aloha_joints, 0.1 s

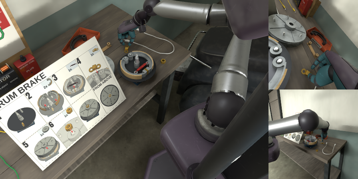R joints 46 78 80 85 -62 47 -25, 630 56 43, -1 0 -100, 59 81 -1, 6, tips 15 32 124, 15 62 126, 6 43 74, -10 40 66, -22 39 60. Torso joints 637. Base. Camera -120 406 843, 50 -26 -82, -47 -89 0
[0.809, 1.358, 1.391, 1.475, -1.078, 0.820, -0.430, 0.06, 0.015, 0.032, 0.124, 0.015, 0.062, 0.126, 0.006, 0.043, 0.074, -0.010, 0.040, 0.066, -0.022, 0.039, 0.060, 0.637, 0.000, 0.000, 0.000]

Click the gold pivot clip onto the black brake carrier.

[0.812, 1.367, 1.391, 1.479, -1.084, 0.809, -0.452, 0.06, 0.015, 0.032, 0.124, 0.015, 0.063, 0.125, 0.006, 0.043, 0.074, -0.010, 0.040, 0.065, -0.021, 0.039, 0.060, 0.637, 0.000, 0.000, 0.000]
